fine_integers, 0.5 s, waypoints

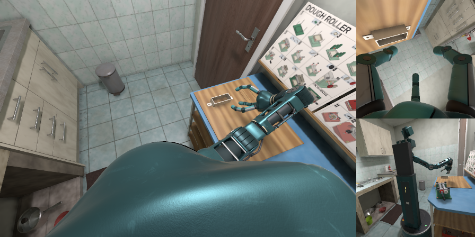R 367 -448 165, 68 51 -53, 8 66 74, 87, tips 0 -52 152, 45 26 152, -45 26 152. Base. Camera 91 -22 712, 45 -16 -88, -34 -94 0
36682,-44828,16475,4826,22510,9676,8740,0,-5236,15210,4479,2586,15223,-4497,2596,15241,0,0,0

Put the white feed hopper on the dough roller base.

42093,-45033,12862,-344,27282,5825,8792,0,-5251,15210,4425,2531,15214,-4441,2540,15233,-3,0,0
